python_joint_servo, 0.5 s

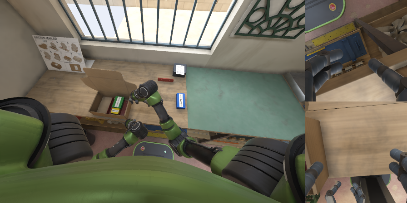R joints -43 14 114 24 -94 139, 411 135 134, 11 -1 -99, 2 -100 2, 106, tips 0 -62 145, 12 61 147, -12 61 147. L joints -45 -32 131 -50 -106 -82, 270 180 5, 14 10 -98, 44 88 15, 40, tips 0 28 145, 12 -29 146, -12 -29 147. Torso joints 594. Base. Camera 95 10 781, 46 6 -88, 12 -99 0
right.servo_j([-0.752, 0.236, 1.983, 0.426, -1.649, 2.421])
right.gripper.move(0.106)
right.move_thumb(0.000, -0.062, 0.145)
right.move_index(0.012, 0.061, 0.147)
right.move_middle(-0.012, 0.061, 0.147)
left.servo_j([-0.790, -0.555, 2.284, -0.872, -1.856, -1.426])
left.gripper.move(0.040)
left.move_thumb(0.000, 0.028, 0.145)
left.move_index(0.012, -0.029, 0.146)
left.move_middle(-0.012, -0.029, 0.147)
torso.move(0.594)
base.move(0.000, 0.000, 0.000)

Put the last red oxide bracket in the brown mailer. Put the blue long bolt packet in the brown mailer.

right.servo_j([-0.414, 0.111, 2.105, 0.558, -1.730, 2.124])
left.servo_j([-0.614, -0.159, 2.233, -0.807, -1.819, -2.163])
left.gripper.move(0.039)
left.move_thumb(0.000, 0.029, 0.146)
left.move_index(0.012, -0.027, 0.147)
left.move_middle(-0.012, -0.027, 0.147)
